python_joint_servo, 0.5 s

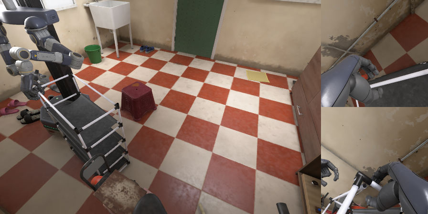R joints -43 11 -46 72 91 57 12, 327 255 695, 39 92 0, 92 -39 1, 34, tips 16 22 124, 23 71 126, 6 72 126, -10 40 66, -21 39 60. L joints 76 70 -63 97 65 -103 -2, 414 419 807, -36 16 -92, -92 13 38, 31, tips 15 -24 124, 23 -70 125, 6 -70 125, -10 -40 66, -21 -39 59. Torso joints 391. Base. Camera 935 1320 1392, -71 -20 -67, -29 96 1
right.servo_j([-0.743, 0.198, -0.796, 1.249, 1.586, 0.992, 0.208])
right.gripper.move(0.034)
right.move_thumb(0.016, 0.022, 0.124)
right.move_index(0.023, 0.071, 0.126)
right.move_middle(0.006, 0.072, 0.126)
right.move_ring(-0.010, 0.040, 0.066)
right.move_little(-0.021, 0.039, 0.060)
left.servo_j([1.325, 1.217, -1.105, 1.691, 1.126, -1.790, -0.031])
left.gripper.move(0.031)
left.move_thumb(0.015, -0.024, 0.124)
left.move_index(0.023, -0.070, 0.125)
left.move_middle(0.006, -0.070, 0.125)
left.move_ring(-0.010, -0.040, 0.066)
left.move_little(-0.021, -0.039, 0.059)
torso.move(0.391)
base.move(0.000, 0.000, 0.000)

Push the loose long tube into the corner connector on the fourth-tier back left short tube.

right.servo_j([-0.752, 0.214, -0.796, 1.233, 1.596, 0.997, 0.212])
right.move_thumb(0.015, 0.022, 0.124)
right.move_ring(-0.010, 0.040, 0.065)
right.move_little(-0.021, 0.039, 0.059)
left.servo_j([1.306, 1.344, -1.314, 1.814, 1.385, -1.720, 0.018])
left.gripper.move(0.032)
left.move_thumb(0.015, -0.023, 0.124)
left.move_index(0.024, -0.071, 0.125)
left.move_ring(-0.010, -0.040, 0.067)
left.move_little(-0.021, -0.039, 0.060)
